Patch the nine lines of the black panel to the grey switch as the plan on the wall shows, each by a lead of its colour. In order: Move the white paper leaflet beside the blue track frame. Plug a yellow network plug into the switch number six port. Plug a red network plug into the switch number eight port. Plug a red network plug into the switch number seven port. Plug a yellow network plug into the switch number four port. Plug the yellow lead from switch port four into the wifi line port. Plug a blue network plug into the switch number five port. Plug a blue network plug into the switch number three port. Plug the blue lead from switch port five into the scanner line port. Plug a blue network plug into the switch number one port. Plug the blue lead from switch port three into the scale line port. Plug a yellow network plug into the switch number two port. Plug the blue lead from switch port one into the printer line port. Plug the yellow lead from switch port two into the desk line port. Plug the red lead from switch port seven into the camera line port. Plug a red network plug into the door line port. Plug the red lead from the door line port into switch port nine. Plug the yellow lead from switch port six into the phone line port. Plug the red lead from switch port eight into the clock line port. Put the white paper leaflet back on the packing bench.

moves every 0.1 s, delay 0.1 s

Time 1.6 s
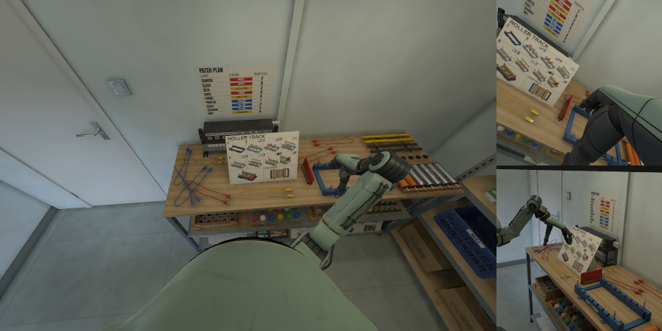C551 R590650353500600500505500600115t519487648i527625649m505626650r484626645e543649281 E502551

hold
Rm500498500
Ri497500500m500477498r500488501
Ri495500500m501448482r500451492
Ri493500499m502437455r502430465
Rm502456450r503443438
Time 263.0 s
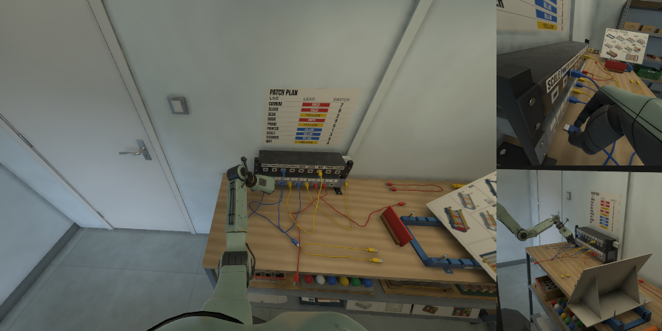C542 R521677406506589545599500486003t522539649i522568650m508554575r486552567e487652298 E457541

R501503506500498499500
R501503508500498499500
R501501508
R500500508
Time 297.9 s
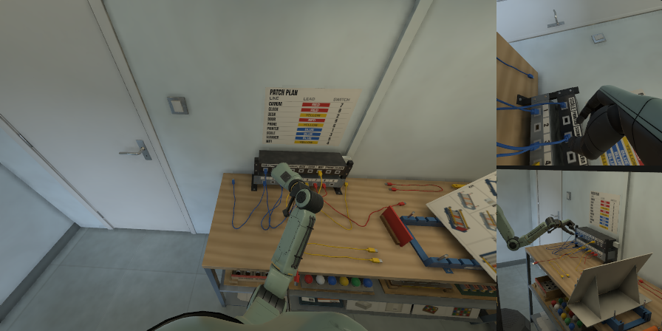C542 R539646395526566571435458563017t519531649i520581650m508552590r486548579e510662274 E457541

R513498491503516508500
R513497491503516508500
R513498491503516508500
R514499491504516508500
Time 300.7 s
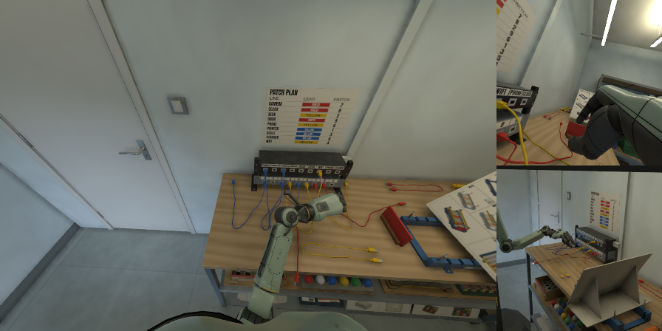C542 R591655360564567539575434491017t519531649i520581650m508552590r486548579e499668262 E457541

R512508490508517504500
R512509490508516504500
R511509490508516504500
R511509490508516503500
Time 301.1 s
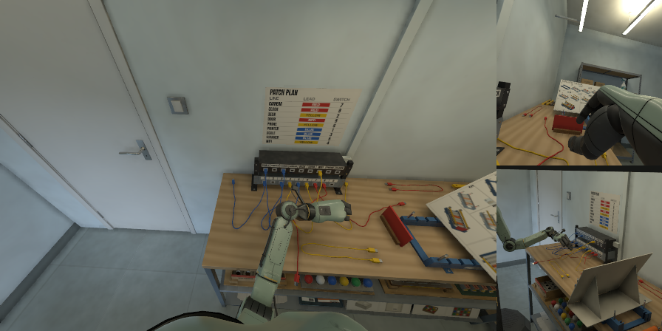C542 R596658355568566531573441464017t519531649i520581650m508552590r486548579e502666268 E457541

R511509491508516503500
R511508491508516504500
R510508492509516504500
R510508492509516504500
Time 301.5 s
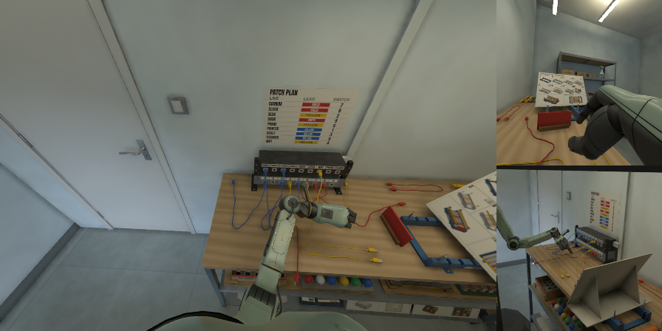C542 R601662351572566523564451440017t519531649i520581650m508552590r486548579e505663275 E457541

R511508492509515504500
R511508492509515504500
R511508492510515504500
R511507492510515504500
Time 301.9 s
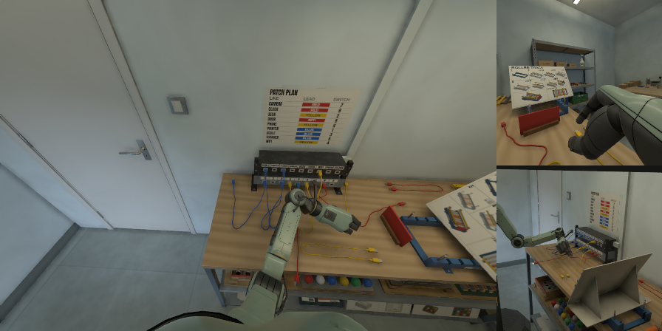C542 R606666347573567516549465420017t519531649i520581650m508552590r486548579e510658283 E457541

R510507492509515504500
R510507492509515504500
R510507491509516503500
R510507490508516503500
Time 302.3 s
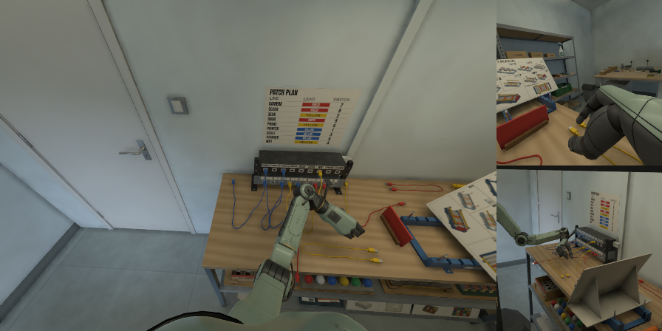C542 R611669343572569509530480407017t519531649i520581650m508552590r486548579e516653289 E457541

R509508490508516504500
R509509490508516504500
R508510491508515503500
R506512491507514502500
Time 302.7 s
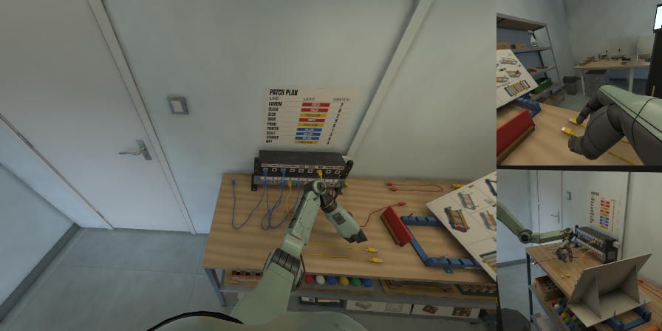C542 R615673338570571500507493400017t519531649i520581650m508552590r486548579e523646295 E457541

R504515492505512502500
R502517494503507502500
R501513497501503502500
R500506499
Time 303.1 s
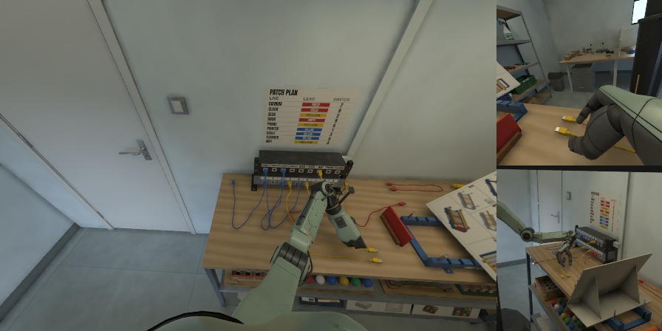C542 R616680334568573494492500400017t519531649i520581650m508552590r486548579e528642297 E457541

hold
R499500500500500500500
hold
hold
R511502496
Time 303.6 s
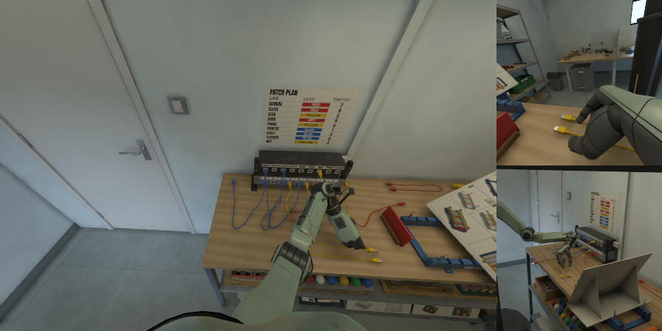C542 R616681335568573494491500400017t519531649i520581650m508552590r486548579e529641298 E457541

R521504493501501500500
R527509491501502500500
R527513491500502500500
R519515493500502500500
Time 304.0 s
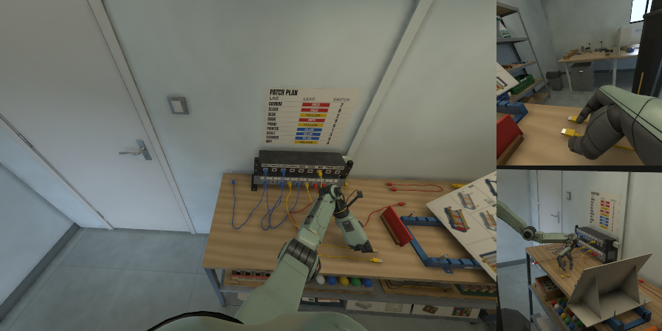C542 R625684331568573493489500401017t519531649i520581650m508552590r486548579e533638298 E457541

R509514497
R504513498
R501511499500500500500
R500506500
